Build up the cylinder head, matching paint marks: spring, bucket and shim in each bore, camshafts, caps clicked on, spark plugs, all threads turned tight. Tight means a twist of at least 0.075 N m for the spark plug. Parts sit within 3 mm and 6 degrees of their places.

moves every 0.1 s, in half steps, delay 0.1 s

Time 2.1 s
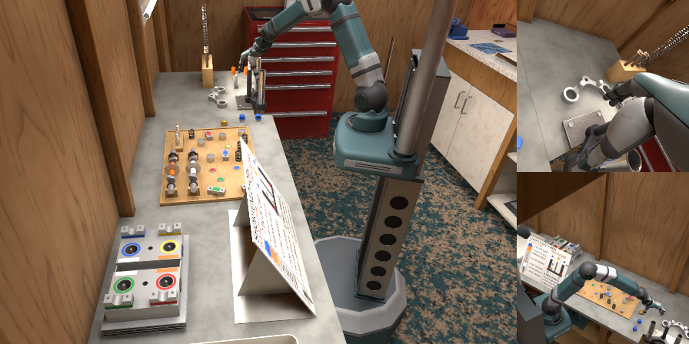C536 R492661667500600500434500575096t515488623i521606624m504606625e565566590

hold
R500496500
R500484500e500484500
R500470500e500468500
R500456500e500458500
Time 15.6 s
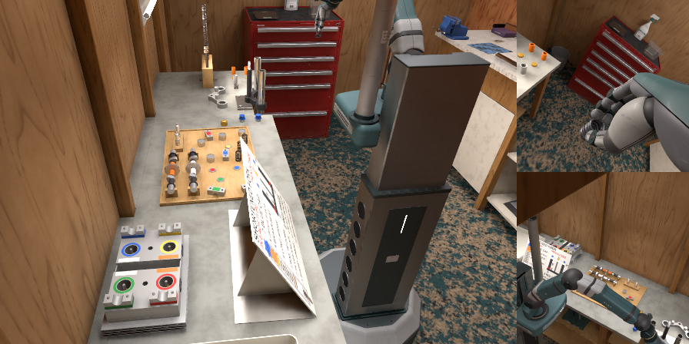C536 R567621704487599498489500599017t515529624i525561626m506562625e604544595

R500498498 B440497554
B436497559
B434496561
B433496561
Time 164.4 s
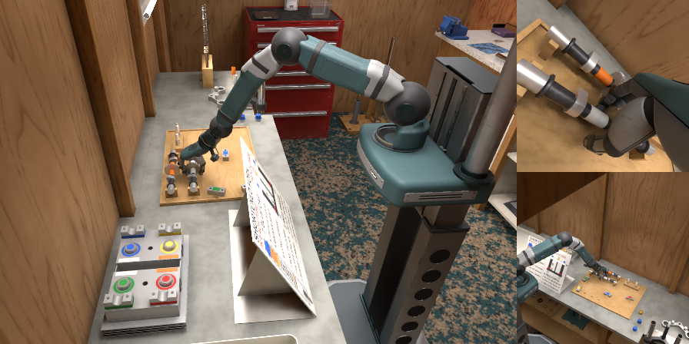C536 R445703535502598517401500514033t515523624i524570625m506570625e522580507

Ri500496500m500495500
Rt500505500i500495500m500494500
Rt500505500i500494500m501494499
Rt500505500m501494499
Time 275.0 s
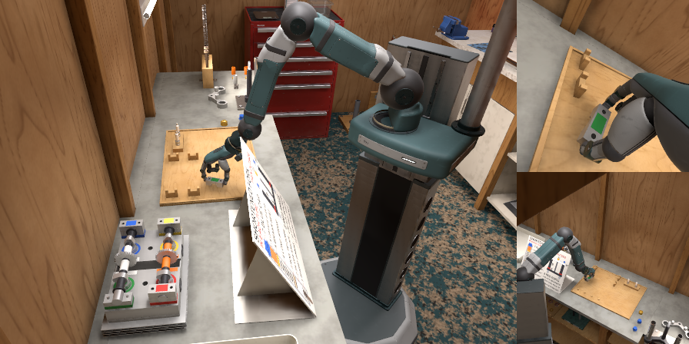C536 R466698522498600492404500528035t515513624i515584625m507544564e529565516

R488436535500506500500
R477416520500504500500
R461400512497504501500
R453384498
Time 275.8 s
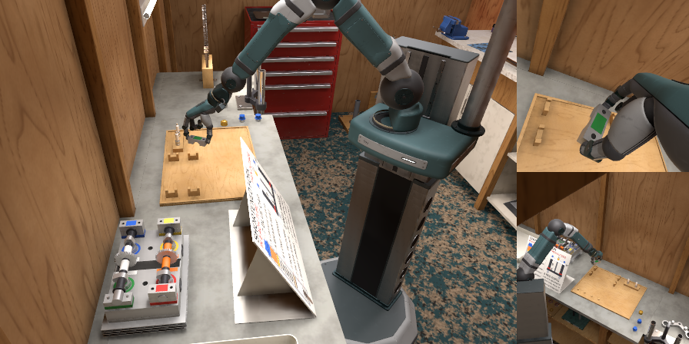C536 R452654521496599489405500530036t515513625i515584625m507544563e546543512

R472374448497494501500
R476382450497494501500
R478392454497496501500t502507499m500501499
R483416464497498501500
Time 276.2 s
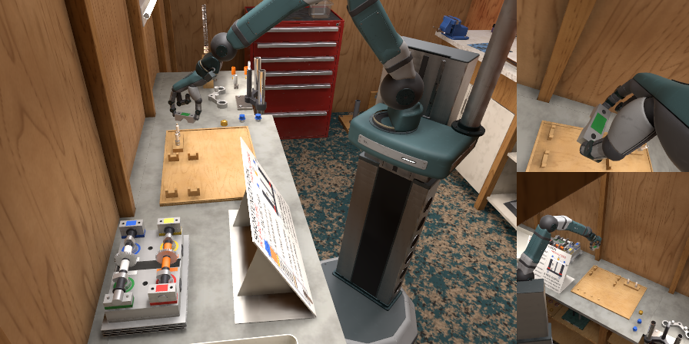C536 R446629511496599487403500526036t515513625i515584625m507545563e555536507

R487442477497500501500
R493470488
hold
R499500497
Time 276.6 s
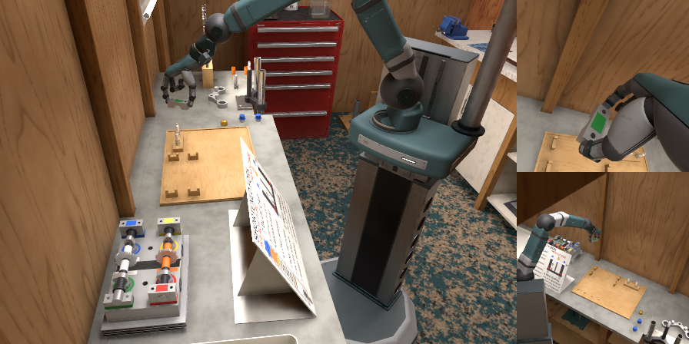C536 R445621508496599486403500526036t516513624i515584625m507545562e557535506

hold
hold
hold
Rt499507499 B496500503
B485500513
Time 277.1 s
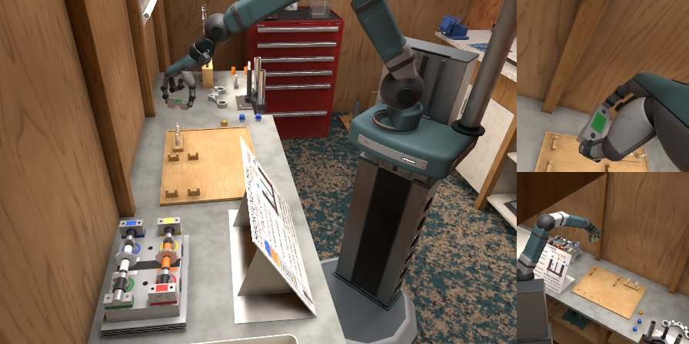C536 R445621507496599485403500526036t516513624i515584625m507545562e557535506

B470499528
R505496503 B456498542
R506496502 B447498549
B443497551
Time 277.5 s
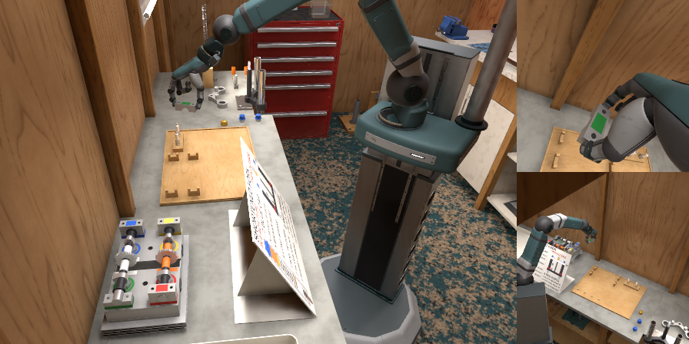C536 R455621503498599485401500517036t515513624i515584625m507545562e569535513

R500500500500500500500 B445497551
B451498545
B462499533
R496502498 B476499521
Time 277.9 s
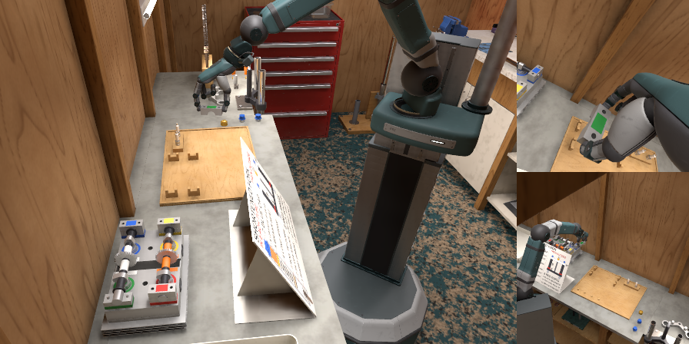C536 R473621498499599485400500503036t515513624i515584625m507545562e583535523

B491500510
R497502497 B499500510
B501500521
R500498500 B501500537
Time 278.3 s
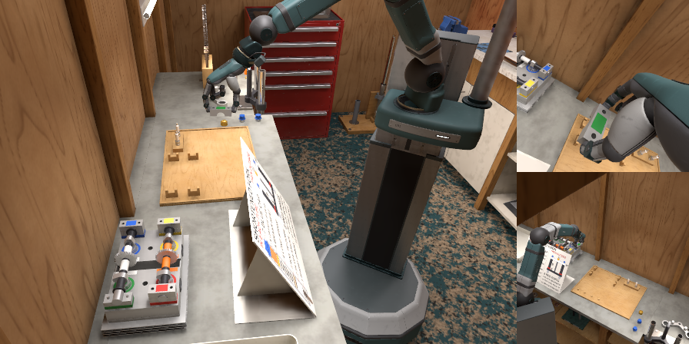C536 R477621495500599485400500499036t515513624i515584625m507545562e585535523

R503498500 B500500550
B500500561
R500500497 B500500568
B500500573
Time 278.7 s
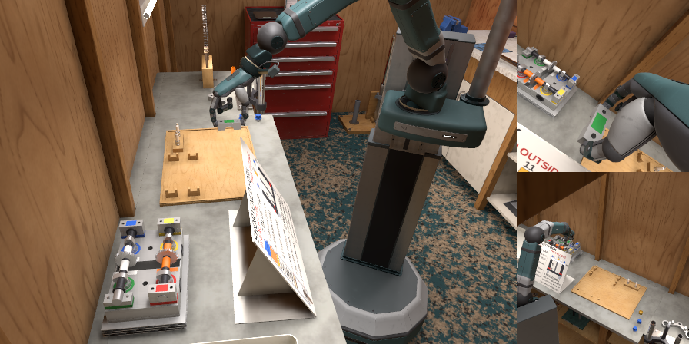C536 R487621470503599485401500483036t515513624i515584625m507545562e590535515

Rt501507500i500493500 B500500575
B500500575
B500500571
B500500565
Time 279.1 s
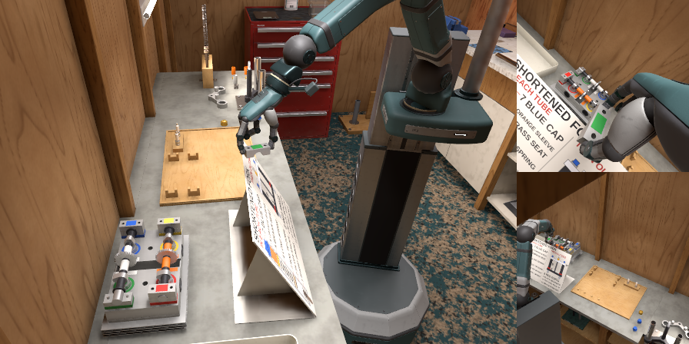C536 R507621439506599486408500462036t516513624i515584625m507545562e598535505

B500500556
B500500545
R500500500 B500500532
B500500518
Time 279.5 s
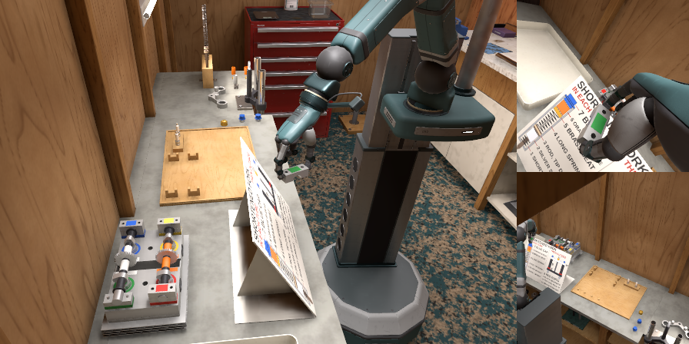C536 R526621420508599487415500448036t516513624i515584625m507545562e604535500

R498500502 B502500503
B509500490
B520499477
R499502496 B531499466
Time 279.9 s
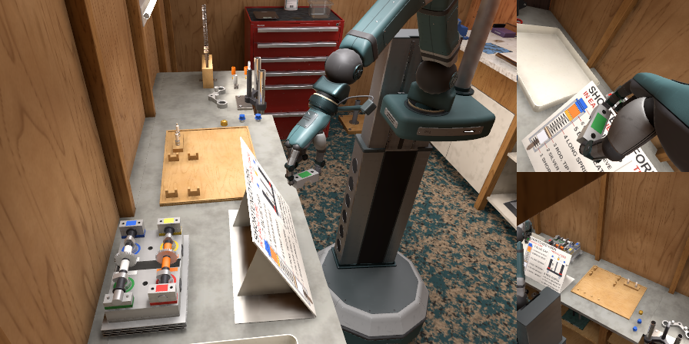C536 R526621419508599487415500448036t516513624i515584625m507545562e603535497

R497502494 B541498456
R498500498 B550497447
B557497439
B563496435
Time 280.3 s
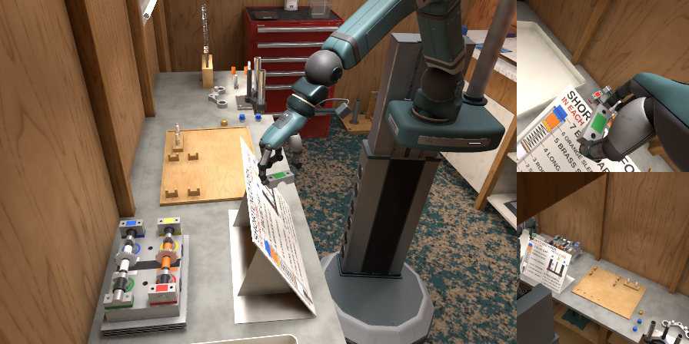C536 R508621417506599486408500461036t516513624i515584625m507545562e596535482

R497502499 B566496430
B568495427
B567495428
B564495431
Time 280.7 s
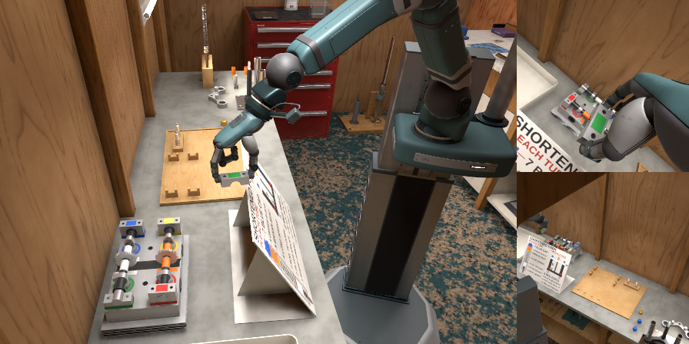C536 R483621419503599485402500481036t516513624i515584625m507545562e582535464

R501498502 B560496437
B555497443
B547497452
B538498460
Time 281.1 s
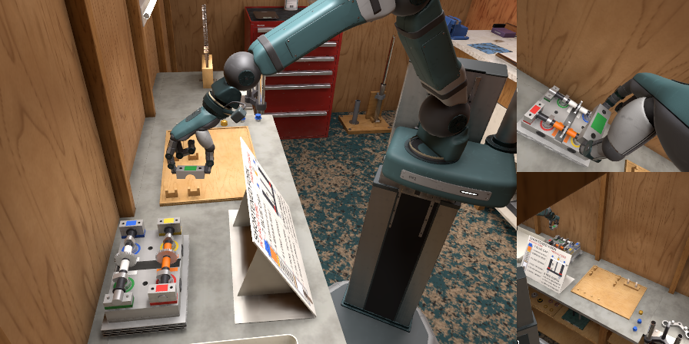C536 R461621424500599485400500500036t516513624i515584625m507545562e568535451

R501498501 B527499472
B516499484
R503498500
hold
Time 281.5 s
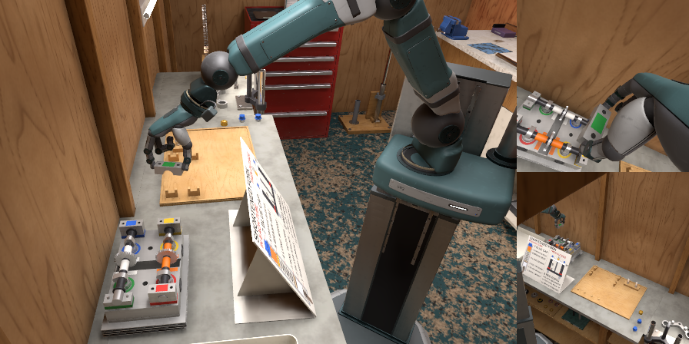C536 R452621427499599485400500507036t516513624i515584625m507545562e563535447

hold
hold
hold
hold
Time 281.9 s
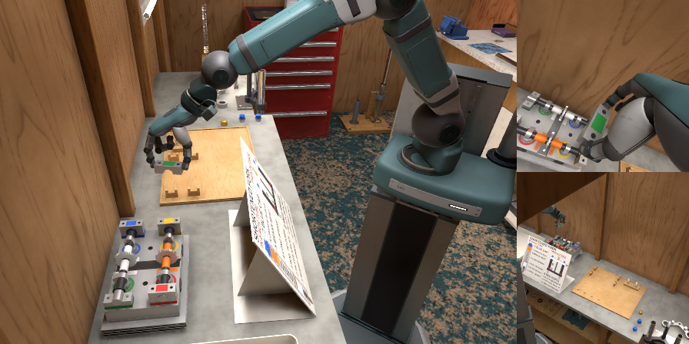C536 R453621427499599485400500507036t516513624i515584625m507545562e563535447

hold
hold
hold
hold
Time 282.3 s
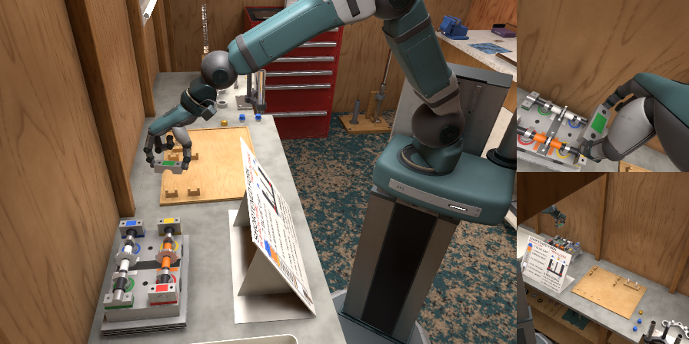C536 R453621427499599485400500507036t516513624i515584625m507545562e563535447

E490501
E466502
E432503
E399505
E373506
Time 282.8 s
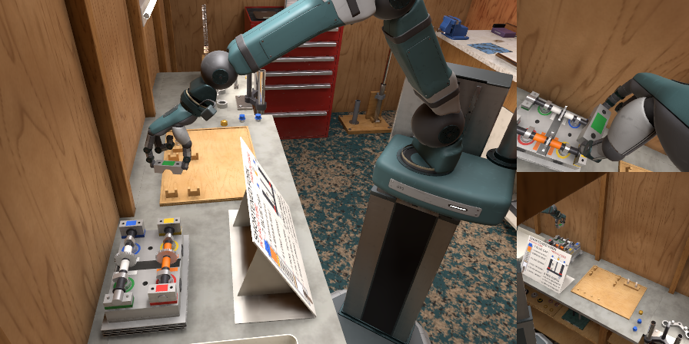C536 R453621427499599485400500507036t516513624i515584625m507545562e563535447

E360507
E360506
E374506
Rt500507499 E401504
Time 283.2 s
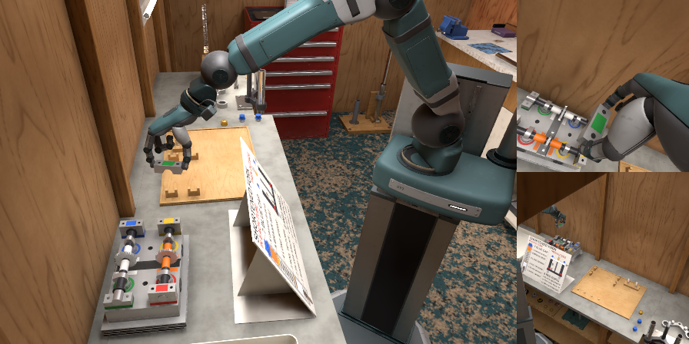C536 R453621427499599485400500507036t516513624i515584625m507545562e563535447

E437503
hold
hold
hold
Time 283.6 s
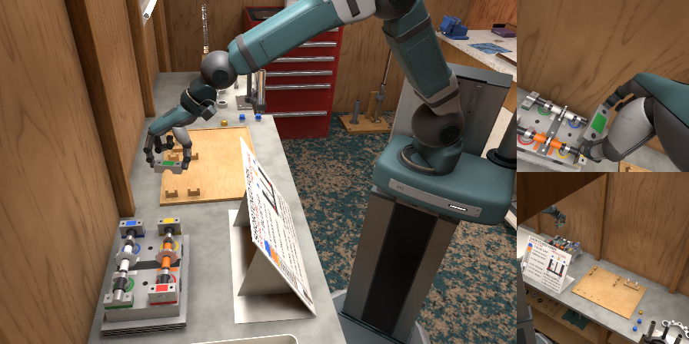C536 R453621427499599485400500507036t516513624i515584625m507545562e563535447

hold
hold
hold
R491516490500498500500
R481534476500496500500
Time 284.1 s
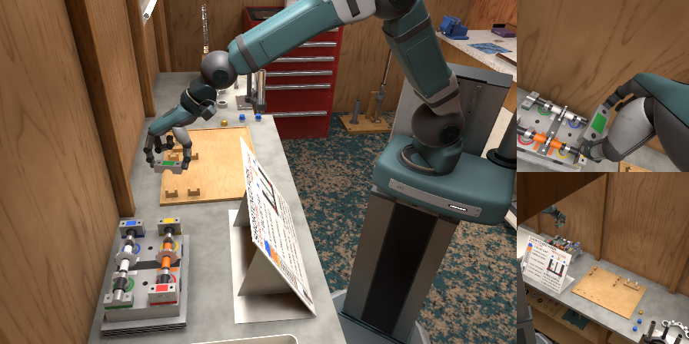C536 R452622427499599485400500507036t516513624i515584625m507545562e562535447

R470554462500494500500
R461570452500494500500
R456582443500492500500
R453590438500492500500
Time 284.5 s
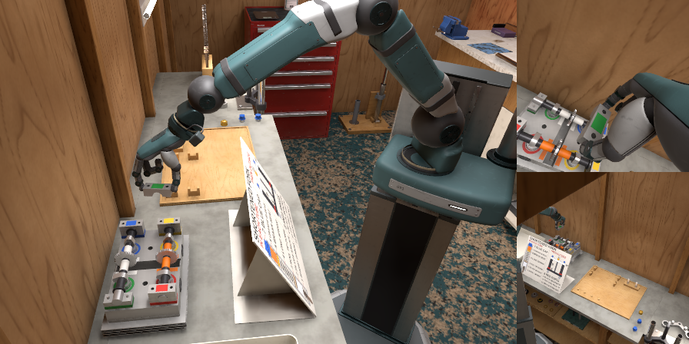C536 R444637417501599485400501501036t516513624i515584625m507545562e550545442

R450594434499492502500
R448594435499492502500
R450594434500492502500
R451592436500492502500
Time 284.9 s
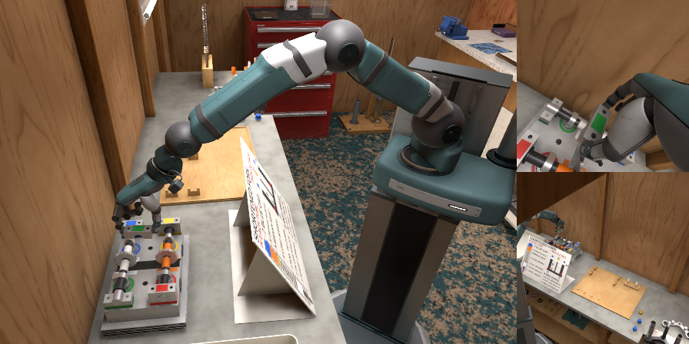C536 R434657403501599485400501495036t516513624i515584625m507545562e537563435

R454586442499494502500
R459574446499494502500
R469556458
R480540472
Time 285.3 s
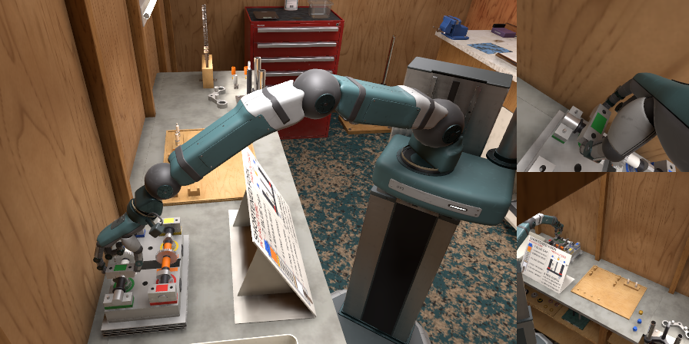C536 R425673392502599485400501491036t516513624i515584625m507545562e529584429

R490520486
R497506495500500500500
hold
hold
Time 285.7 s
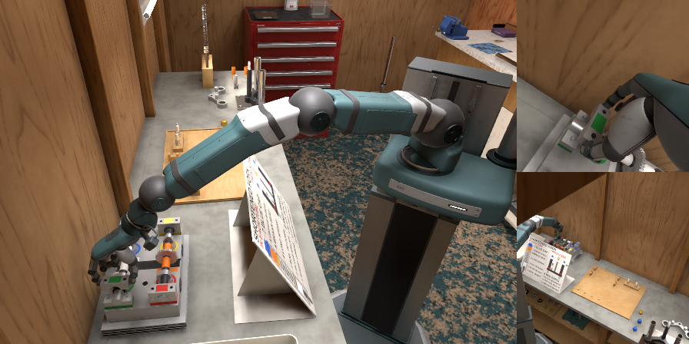C536 R424676390502599485400501491036t516513624i515584625m507545562e528589428

R502502491500496502500t499507500i501492500
R503508481502494501500
R503514481502494501500
R502514485
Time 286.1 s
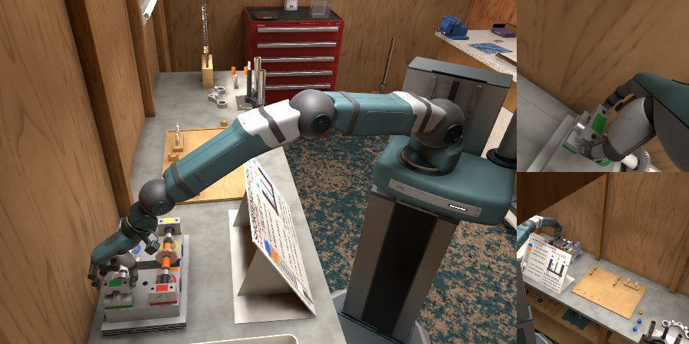C536 R424677388502599486401500487036t514513624i516584626m507545562e528590427

R502514491500498500500
R501514498
R500512500
R500510500t501506499i500495500
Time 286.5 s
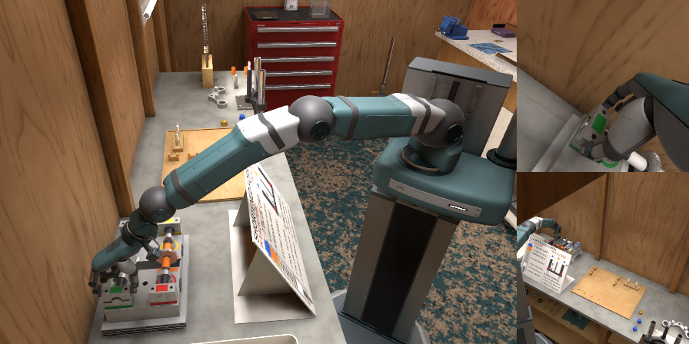C536 R424680387502599486401500487036t515513625i516583626m507545562e528593427

R500508500t500502500i500498500
Rt499499500i500501500
Rt499497500i500503500
Rt499495500i500505500
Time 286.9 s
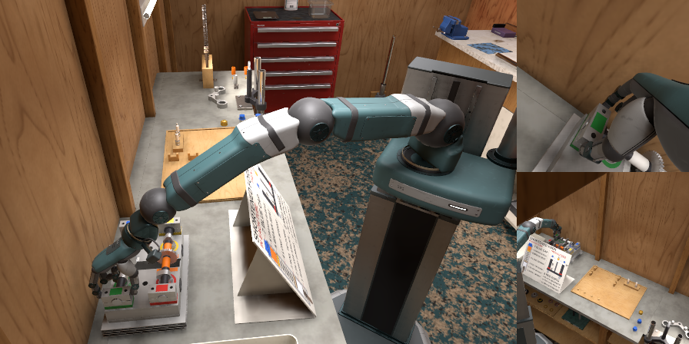C536 R424681387502599486401500487039t515511624i516585626m507545562e528593426

hold
Rt500496500i500501500m500499503
Rm500498507
Rm500499508
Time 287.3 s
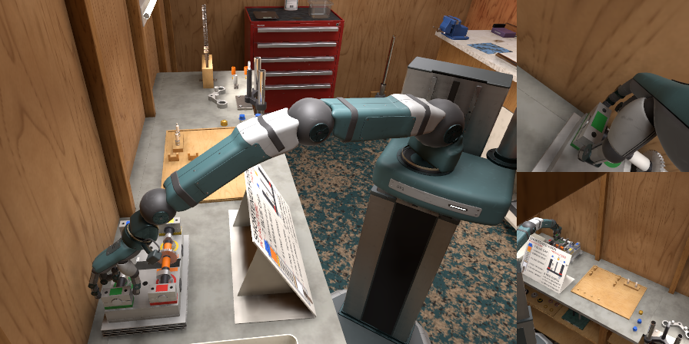C536 R424681387502599486401500487044t515506624i516588626m507544565e528594427

Rt500499500m500499507
Rm500500505
hold
Rm500500502
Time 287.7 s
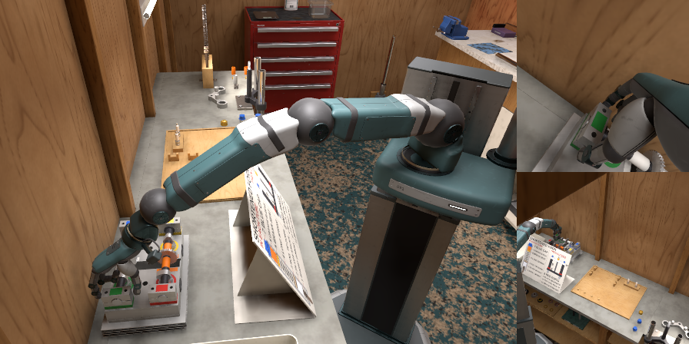C536 R424681387502599486401500487045t515506624i516588626m507543573e528594427

R502498500502498500500
R501492498504492501500
R500486498509486504500
R500484498512482505500
R500482498514482505500t500505500i499495500
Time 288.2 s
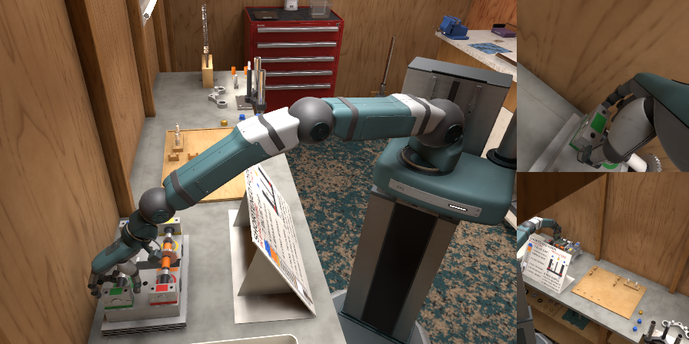C536 R424679386501600491402499480045t515506624i516588626m507543574e528592426

R499482496513482503500t500511500i499489500
R499482494510486499500i500489500
R499490496506492499500t500510500i500489500
R500498498t500509500i500487500
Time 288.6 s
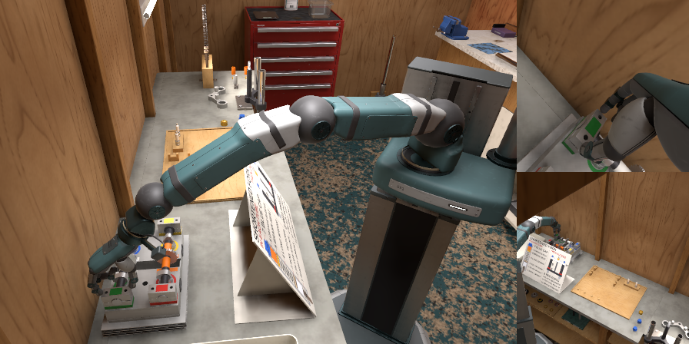C536 R424676386500600500405500468030t515515625i515577626m507543574e529592426

R500512500t500509500i500492500
R500524500t500509500i500493500
R500530500t501503499i501494499
R502542501t502516496i503482495m500500498
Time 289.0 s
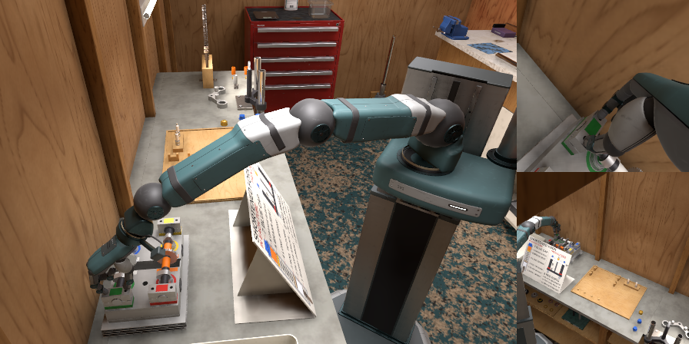C536 R424677386500600500405499468017t515523625i515567626m507543574e528594425

R500552502t503528491i505471489m500500497
R502562501t503530491i505472489m500500497
R496562499t503526493i501489495m500500497
R491558498t503521494i499501501m500500497
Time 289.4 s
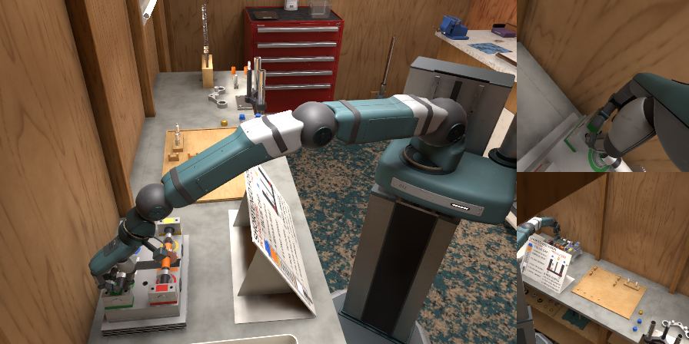C536 R426677386501600500405501468000t514529622i519540616m507543571e528597425

R489544499t502513497i498511505m500500499
R489528499t502499501i497525508m500500503
R490508501t501488502i496532507m500500502
R492488502t501487502i497526505m500500502
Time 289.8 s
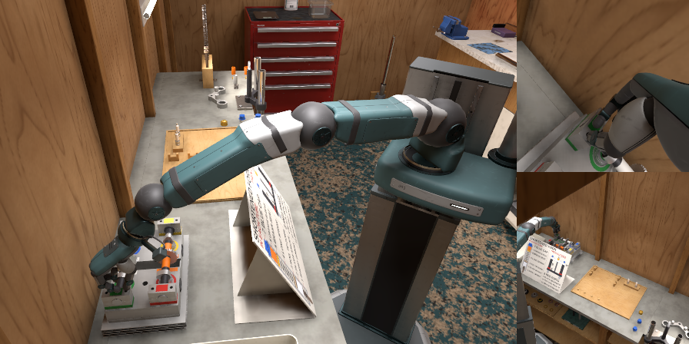C536 R425677386502600500405502468008t514527623i517557623m507543571e528595425

R496472501499500504500t501487501i498519502m500500502
R498464500t501494500
R500476502t500499500i500502500m500500502
Rt500502500
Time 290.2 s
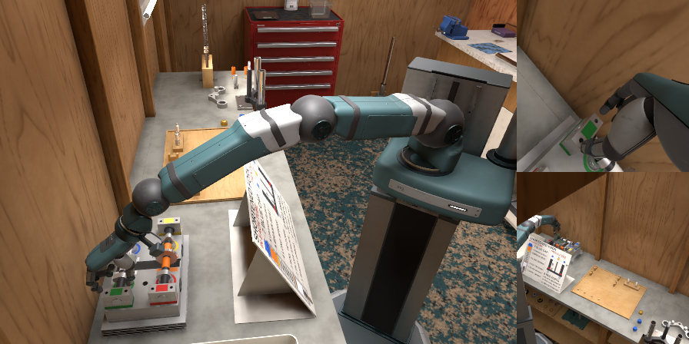C536 R424672386500600500405500468031t515515624i515579625m507543573e529590426

hold
Rt500501500
R502496500t500505500i501494500
R511478501
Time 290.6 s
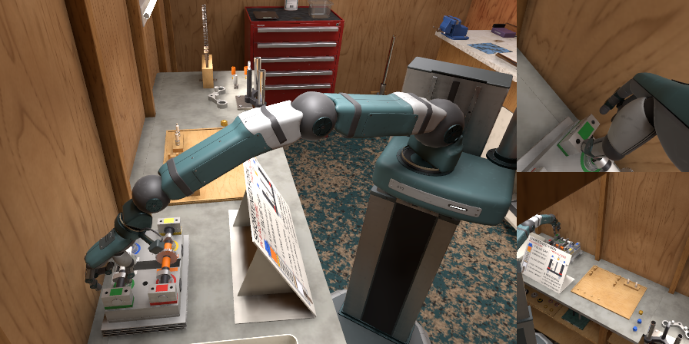C536 R424672386500600500405500468029t515516624i515578626m507543574e529589426

R519454503i500494500
R529422507t500504500i500495500
R534396510t500504500i500497500
R530378511i500496499
